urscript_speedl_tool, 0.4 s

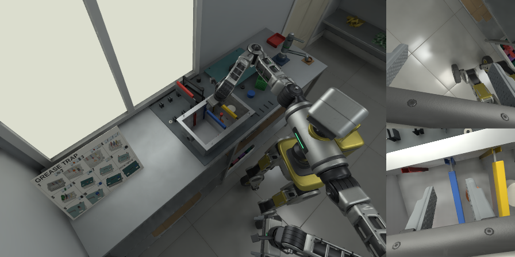R 113 1011 753, -23 94 25, 75 0 66, 41. L 250 956 98, -28 95 13, 21 -7 97, 110. Base. Camera 1219, 1 86 51, 100 -1 0

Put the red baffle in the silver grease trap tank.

speedl(in_tool([0.258, -0.003, 0.076, -0.01, -0.37, -0.01]), a=5) # right
rq_move(159) # right
speedl(in_tool([0.000, 0.000, 0.000, 0.00, 0.00, 0.00]), a=5) # left
rq_move(0) # left
set_base([0.000, 0.000, 0.000])
